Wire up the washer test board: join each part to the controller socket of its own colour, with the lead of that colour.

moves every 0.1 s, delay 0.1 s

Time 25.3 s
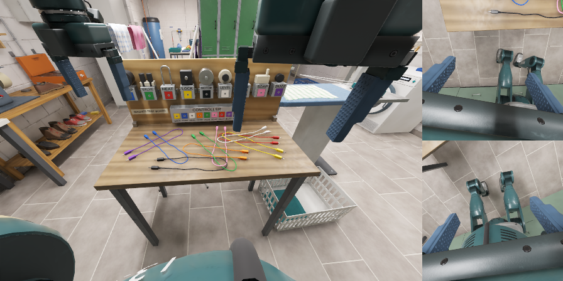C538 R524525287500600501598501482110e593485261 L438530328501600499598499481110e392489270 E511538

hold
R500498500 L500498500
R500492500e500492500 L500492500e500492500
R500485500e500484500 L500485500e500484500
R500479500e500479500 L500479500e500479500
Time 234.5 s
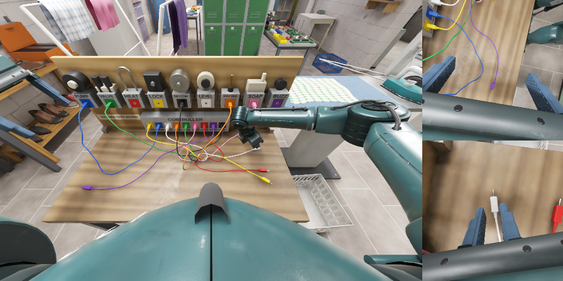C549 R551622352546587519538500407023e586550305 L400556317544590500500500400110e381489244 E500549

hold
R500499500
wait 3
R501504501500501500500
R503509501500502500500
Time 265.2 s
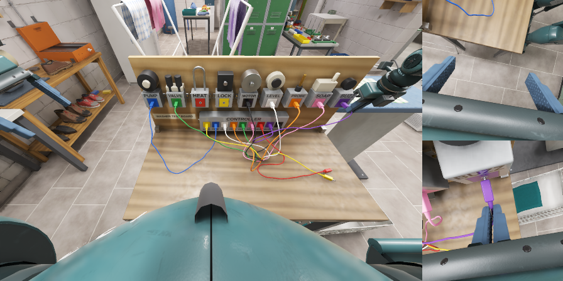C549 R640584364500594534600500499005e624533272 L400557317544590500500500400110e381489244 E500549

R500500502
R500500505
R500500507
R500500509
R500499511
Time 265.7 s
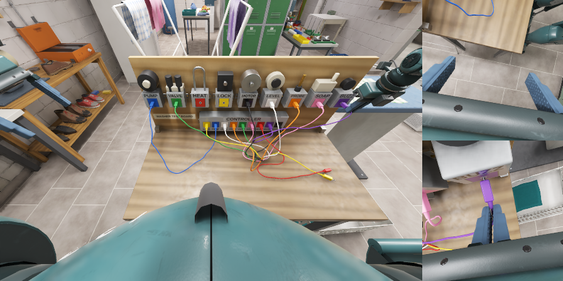C549 R640584365500594533600500499005e624533274 L400557317544590500500500400110e381489244 E500549

R499499514
R499499516
R499499519
R499499521
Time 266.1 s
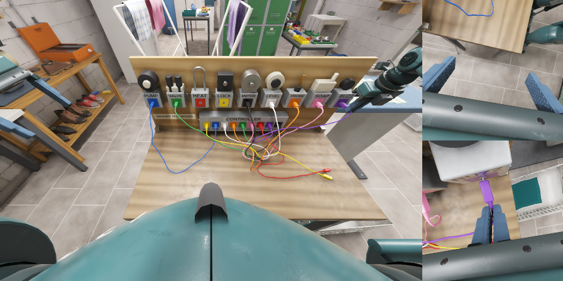C549 R640585366500595530600500499005e622533277 L400557317544590500500500400110e381489245 E500549

R499499521
R499498521
R499498523
R501503503500500500500
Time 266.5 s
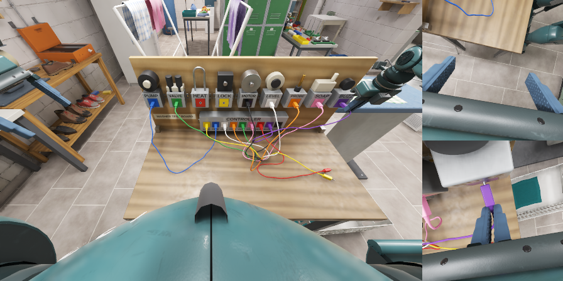C549 R640585367500596529600501499006e620533280 L400557317544590500500500400110e381489245 E500549

hold
hold
hold
hold
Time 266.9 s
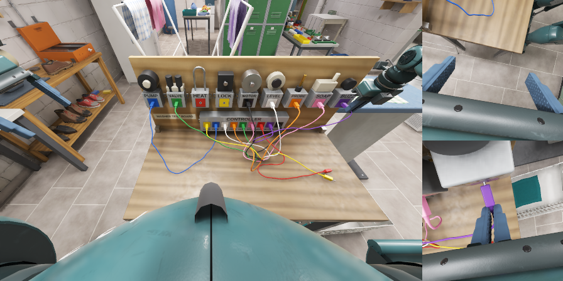C549 R640585366499596528600501500006e621533279 L400557317544590500500500400110e381489244 E500549

hold
R500502502
R500502499
hold
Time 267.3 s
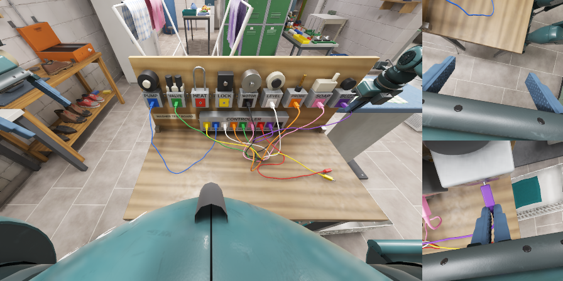C549 R640585366500596529600501499006e621533278 L400557317544590500500500400110e381489244 E500549

hold
hold
R500502500
R501501503
R501500506
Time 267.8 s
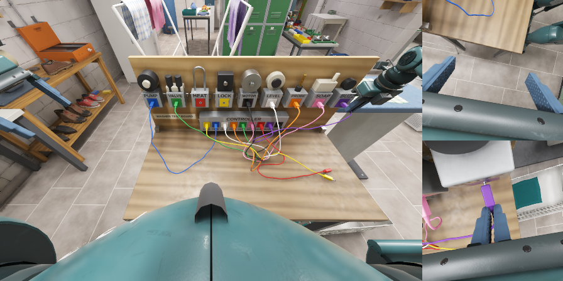C549 R640585366500596529600501499006e621533277 L400557317544590500500500400110e381489244 E500549

R501500509
R501500511
R501499513
R501499515
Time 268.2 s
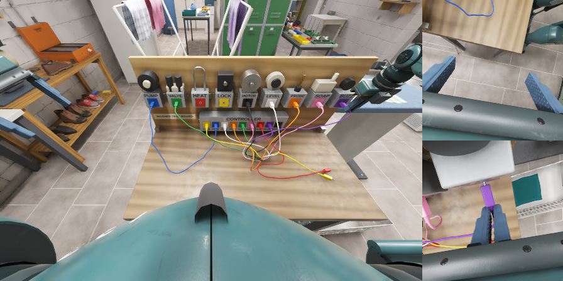C549 R640585367499597526600501500006e619533281 L400557317544590500500500400110e381489245 E500549

R501499516
R501498517
R501498518
hold
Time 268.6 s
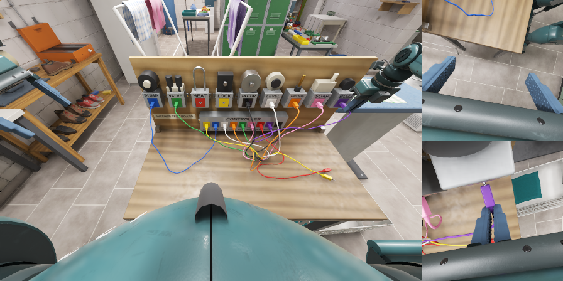C549 R640585367499597524600501500006e618533283 L400557317544590500500500400110e381489245 E500549

R501497519
hold
hold
hold
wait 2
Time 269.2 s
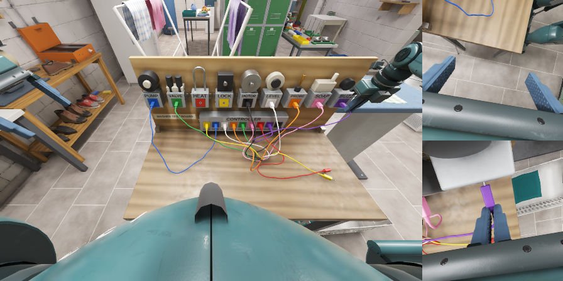C549 R640585367499597523600502500006e617533284 L400557317544590500500500400110e381489245 E500549

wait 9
R500497520
R500496520
R499496520
hold
R498496519
R498496520
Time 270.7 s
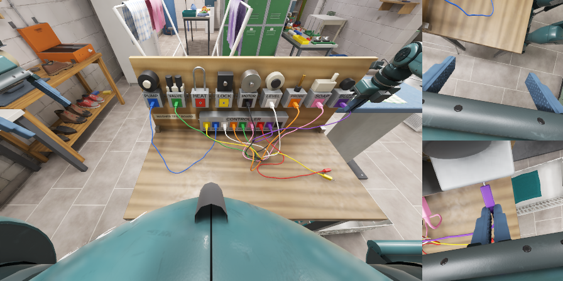C549 R640585367499597523600501500006e617533284 L400557317544590500500500400110e381489245 E500549

R497496520
hold
R496496520
R497496517
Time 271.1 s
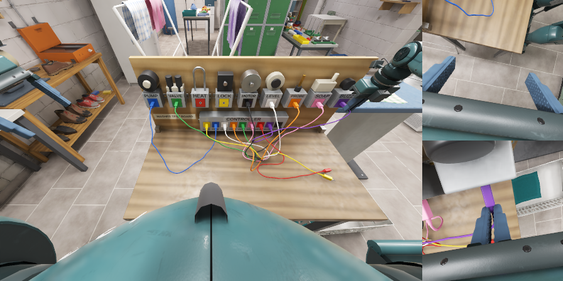C549 R640585368499597524600501499006e617533284 L400557317544590500500500400110e381489245 E500549

R496496518
R496496519
hold
hold
R496496520
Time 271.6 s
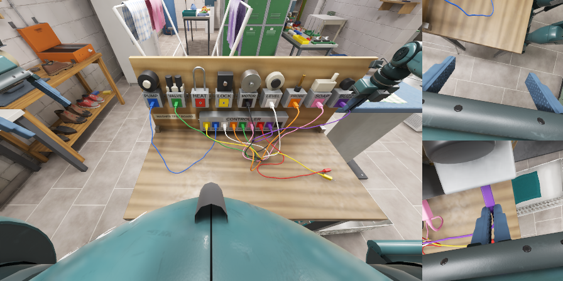C549 R640585368499597523600501499006e616533285 L400557317544590500500500400110e381489245 E500549

hold
hold
R497496519
R497496515
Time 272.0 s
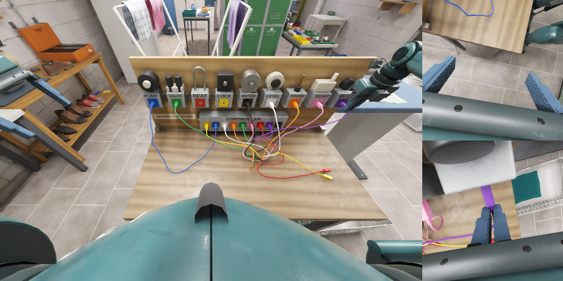C549 R640585368499597523600501499006e616533285 L400557317544590500500500400110e381489245 E500549

R497497511
R498497509
R498498507
R499499506
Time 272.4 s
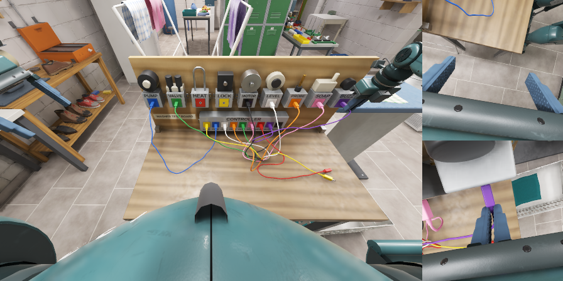C549 R640585367500597526600500499006e618533282 L400557317544590500500500400110e381489244 E500549

R499499505
R499499504
R500500503
R500500502
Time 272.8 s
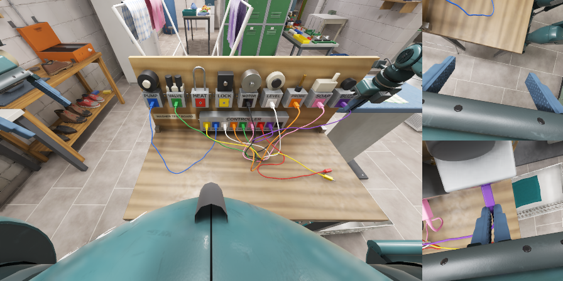C549 R640585367500596528600500499006e620533280 L400557317544590500500500400110e381489244 E500549

hold
hold
R500500499500500500500
R500499498
hold
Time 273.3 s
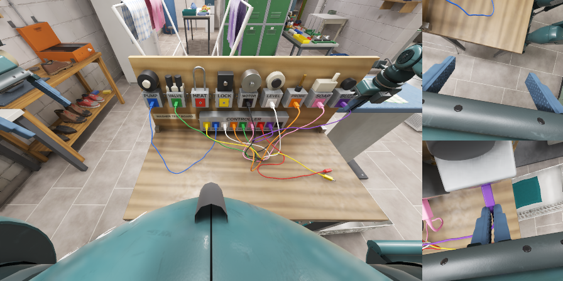C549 R640585367500596528600501500006e620533279 L400557317544590500500500400110e381489244 E500549

R501499498
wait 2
R501499498500501500517
R500499499
R500498497501500500500
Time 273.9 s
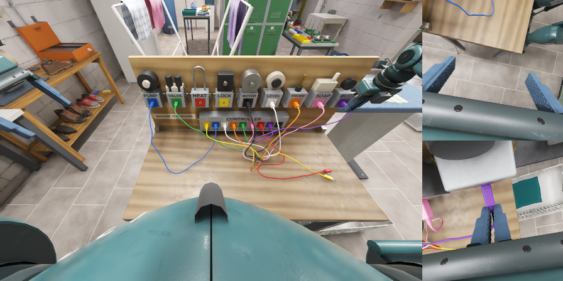C549 R640585366500596528600501499011e620533278 L400557317544590499500499400110e381489244 E500549

R499498493501501500500
R499496488502503500500
R499495484503504500500
R498495481503507500500
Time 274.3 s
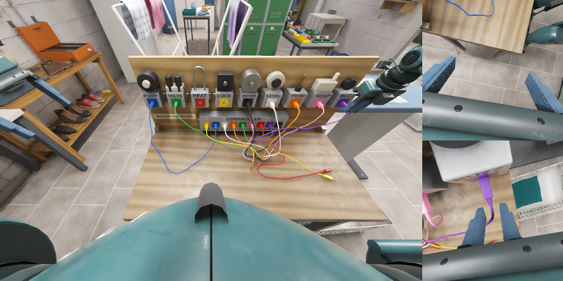C549 R639584363501595530600500497023e624533273 L400557317544590500500500400110e381489244 E500549

R495497479503511500500
R492501478502514499500
R491505479501515499500
R490508481501516500500
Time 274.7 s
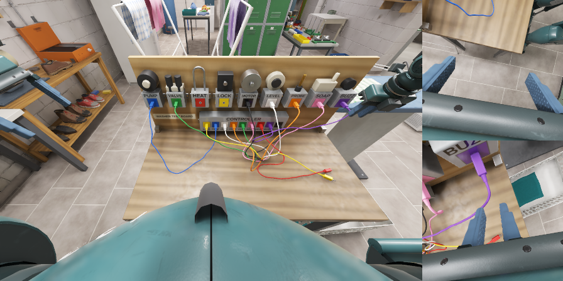C549 R637583354506594534598500481023e630533261 L400557317544590500500500400110e381489244 E500549

R490511482501518500500
R491513483501518500500
R491515483501517500500
R492515483501517500500
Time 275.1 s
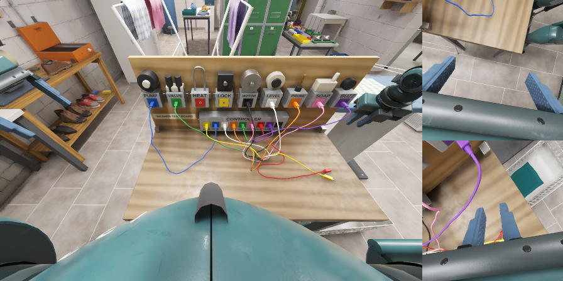C549 R633587347515593533590500457023e632535254 L400557317544590500500500400110e381489244 E500549

R492515483501518499500
R492515483501518499500
R491515483501517499500
R491515482501517499500
